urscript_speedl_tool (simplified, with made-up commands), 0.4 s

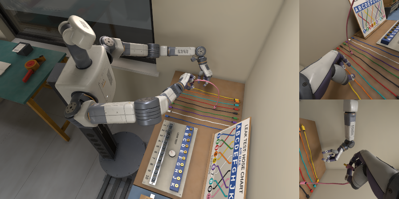R 190 914 766, 80 57 19, -2 -29 96, 0, tips 17 37 103, 19 59 109, 6 46 62, -11 44 55, -22 42 50. L 280 1088 905, -27 93 -27, -72 0 70, 16, tips 15 -25 125, 15 -68 126, 6 -44 74, -9 -40 66, -22 -39 60. Base. Camera 1203, -7 81 58, 100 8 0

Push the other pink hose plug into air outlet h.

right: speedl(in_tool([0.092, 0.053, -0.107, 0.01, -0.35, -0.19]), a=5)
right: rq_move(254)
right: set_thumb([-0.001, 0.001, 0.001])
right: set_index([-0.001, 0.000, 0.001])
right: set_middle([0.000, 0.000, -0.003])
right: set_ring([0.000, 0.000, -0.003])
right: set_little([0.001, 0.003, 0.000])
left: speedl(in_tool([0.000, 0.000, 0.000, 0.00, 0.00, 0.00]), a=5)
left: rq_move(213)
left: set_thumb([0.000, 0.000, 0.000])
left: set_index([0.000, 0.000, 0.000])
left: set_middle([0.000, 0.000, 0.000])
left: set_ring([0.000, 0.000, 0.000])
left: set_little([0.000, 0.000, 0.000])
set_base([0.000, 0.000, 0.000])
